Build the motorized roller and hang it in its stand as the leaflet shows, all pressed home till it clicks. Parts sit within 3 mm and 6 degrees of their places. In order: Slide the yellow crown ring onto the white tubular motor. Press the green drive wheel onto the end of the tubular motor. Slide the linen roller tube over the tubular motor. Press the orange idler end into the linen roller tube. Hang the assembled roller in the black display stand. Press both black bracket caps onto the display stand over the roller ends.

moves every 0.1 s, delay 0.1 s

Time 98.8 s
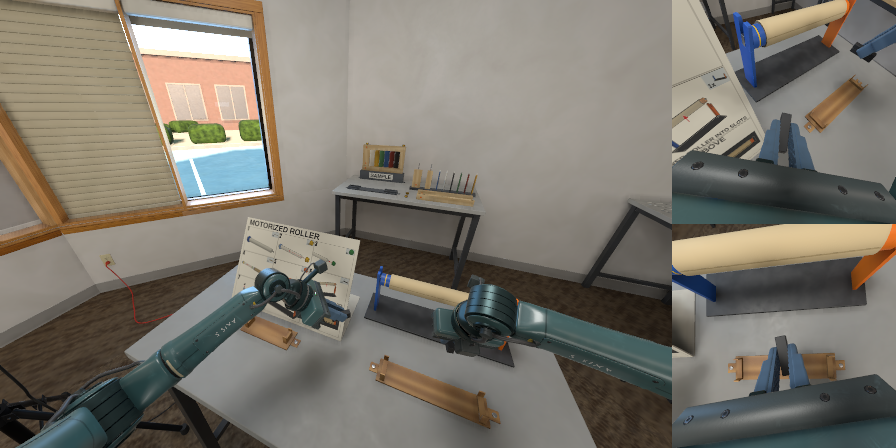C526 R567614333511590541597500475012e618561262 L503617352569568524532500405013e414596286

R554486510500506500500 L521488518500480500500
R554486510500506500500e512486482 L521487519500480500500
R553486510500505499500 L520488519500480500500
R549487510500505499500 L519489519500480500500
R543489508500504500500 L518488519500480500500
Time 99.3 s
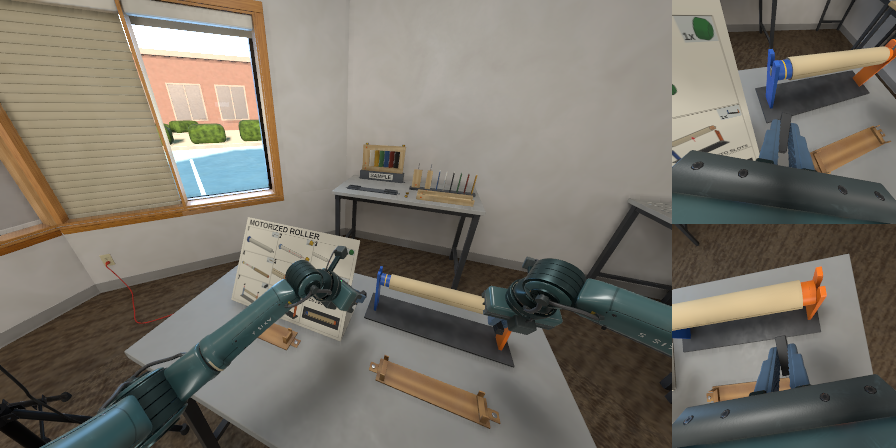C526 R595606338515590540594499465012e625554252 L514611362556568547564500423013e428597291

R533491506500503500500 L518488519499480500500
R523493504500502499500 L517488519499481500500e530487515
R513496503 L516490518500483500500e523481517
R506498502500501500500 L513491516500485500500e521481515
R502499501 L511493511500488500500e516483512
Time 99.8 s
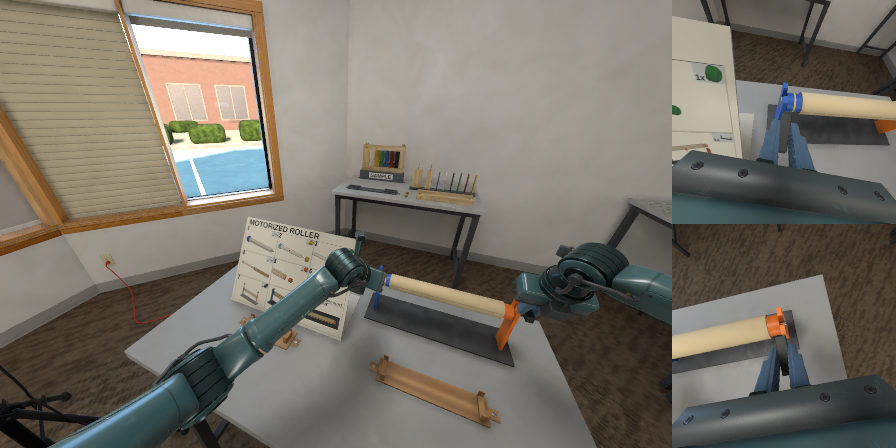C526 R611602341517590539592499461012e627552249 L524604372537568563586500449013e445592297

L508495507500492500500e509485510
R500500500 L504497504500495500500e503488508
L501498502e500492505
Le499496503
hold
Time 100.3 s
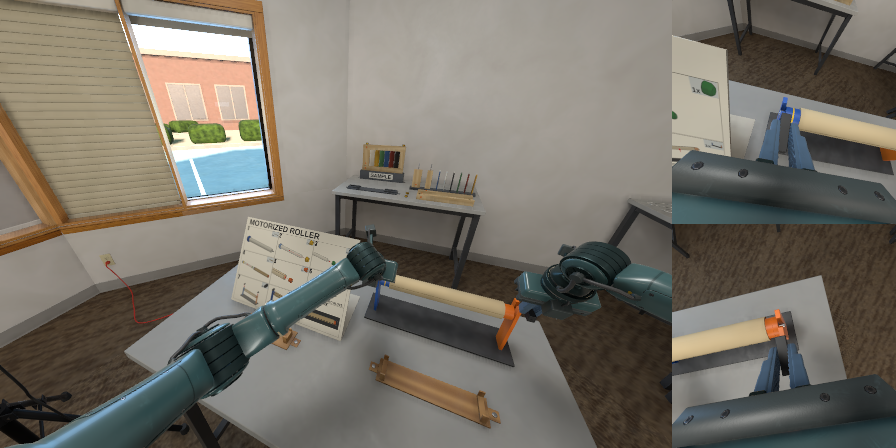C526 R611602341517590539592499460012e627552249 L527601376527568568593500462013e450585302

L500501500
hold
hold
R503501507 L502501505
R506502515 L505502511e505490506
R508503522 L508503518e507483509
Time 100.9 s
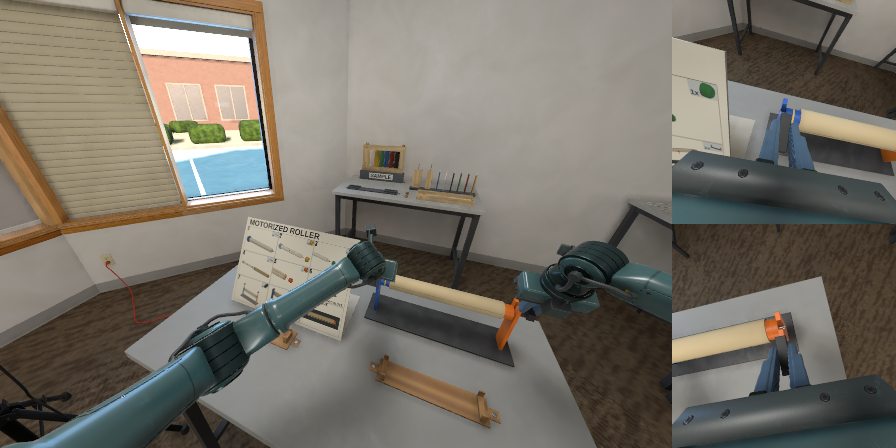C526 R612602343517591539592499460012e627552250 L528602377527568568593500462013e450584303

R509504524501500500500 L508504521e509479511
R508505520 L508505521499500501500e512479509
R506507513 L507505518e512482507
R503507506 L505505511e508488504
R500508502 L503506505e503493502
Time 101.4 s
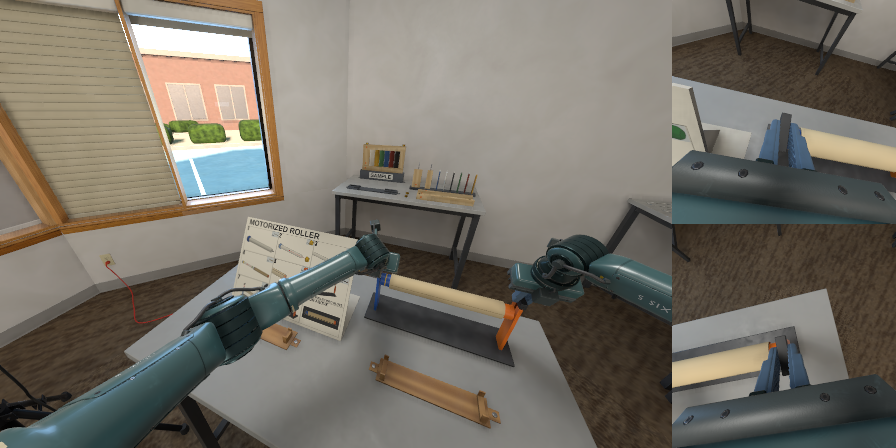C526 R616605352517590539592500460012e623554257 L531604387526569567593501463013e455574307

R500506500 L501507502e500496501
R500505500 L500507501e499498501
R500505500 L500506500e498498502
L500507500e498497502
hold
